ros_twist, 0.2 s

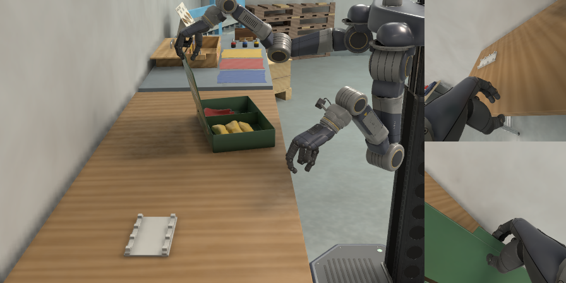R 720 -125 1149, 20 4 -98, 96 22 20, 23, tips 15 28 124, 23 66 126, 6 66 126, -10 40 66, -21 39 60. L 355 370 927, 16 7 -99, -90 -41 -17, 32, tips 15 -24 124, 24 -70 125, 7 -70 125, -10 -41 66, -22 -39 60. Base. Camera 521 1646 1542, 6 -92 -38, -100 -5 -4

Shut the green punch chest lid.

right_twist: {linear: {x: -0.063, y: -0.012, z: 0.013}, angular: {x: 0.01, y: -0.11, z: 0.00}}
right_gripper: {position: 0.022}
right_thumb: {thumb_x: 0.000, thumb_y: 0.000, thumb_z: 0.000}
right_index: {index_x: 0.000, index_y: 0.000, index_z: 0.000}
right_middle: {middle_x: 0.000, middle_y: 0.000, middle_z: 0.000}
right_ring: {ring_x: 0.000, ring_y: 0.000, ring_z: 0.000}
right_little: {little_x: 0.000, little_y: 0.000, little_z: 0.000}
left_twist: {linear: {x: 0.000, y: 0.000, z: 0.000}, angular: {x: 0.00, y: 0.00, z: 0.00}}
left_gripper: {position: 0.032}
left_thumb: {thumb_x: 0.000, thumb_y: 0.000, thumb_z: 0.000}
left_index: {index_x: 0.000, index_y: 0.000, index_z: 0.000}
left_middle: {middle_x: 0.000, middle_y: 0.000, middle_z: 0.000}
left_ring: {ring_x: 0.000, ring_y: 0.000, ring_z: 0.000}
left_little: {little_x: 0.000, little_y: 0.000, little_z: 0.000}
cmd_vel: {linear: {x: 0.000, y: 0.000}, angular: {z: 0.00}}
